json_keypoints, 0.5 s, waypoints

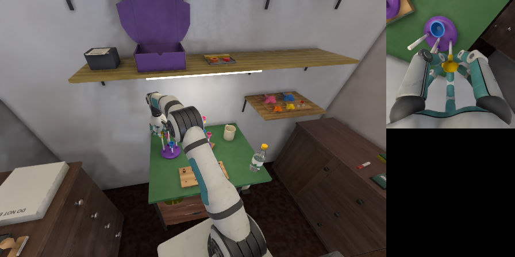R 753 52 1018, 0 0 -100, 59 81 0, 31, tips 0 -24 146, 21 -7 145, 13 18 145, -15 19 146, -23 -8 146. Base. Camera 21 152 1669, 69 -31 -66, -42 -91 0
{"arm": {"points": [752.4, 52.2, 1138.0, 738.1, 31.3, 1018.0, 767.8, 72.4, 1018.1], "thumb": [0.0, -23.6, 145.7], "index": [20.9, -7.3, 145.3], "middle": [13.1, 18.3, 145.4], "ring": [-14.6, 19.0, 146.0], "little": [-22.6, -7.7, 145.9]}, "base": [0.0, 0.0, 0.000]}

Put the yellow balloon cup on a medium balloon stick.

{"arm": {"points": [752.0, 52.2, 1129.9, 741.9, 37.4, 1009.9, 763.0, 66.5, 1010.0], "thumb": [0.0, -16.2, 142.5], "index": [12.6, -3.3, 141.1], "middle": [8.1, 8.3, 139.4], "ring": [-9.6, 8.0, 140.0], "little": [-11.3, -3.6, 140.7]}, "base": [-0.5, 0.0, 0.000]}
